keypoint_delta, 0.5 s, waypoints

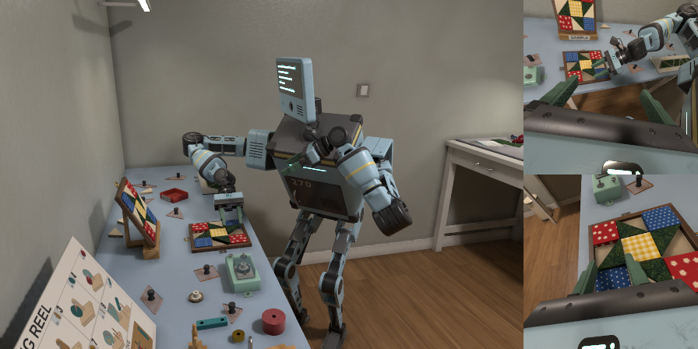R -107 605 1261, 20 56 -80, -97 2 -23, 50. L 94 389 1274, -82 54 18, 20 -3 98, 110. Base. Camera 637, 0 31 95, 100 0 0

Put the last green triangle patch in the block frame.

R500500500512500503488500497 L500500500 B500500500
